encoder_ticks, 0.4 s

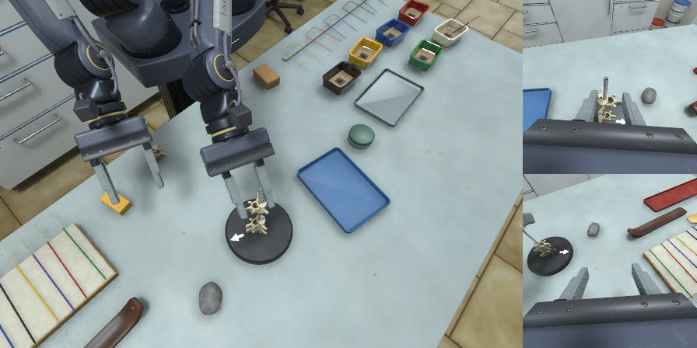R joints 38 16 11 123 -161 19 140, 485 -421 120, 72 -25 -64, -32 -95 0, 70. L joints -53 82 -25 42 -33 26 55, 659 -290 139, 78 -26 -58, -32 -95 0, 39. Torso joints 527. Camera 815 -429 611, -36 35 -87, 68 74 2
2480,2230,2177,3449,211,2262,3639,70,1442,2982,1762,2529,1672,2349,2676,39,527

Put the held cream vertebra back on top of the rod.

2481,2230,2177,3449,211,2262,3639,70,1437,3040,1717,2538,1666,2295,2740,34,527
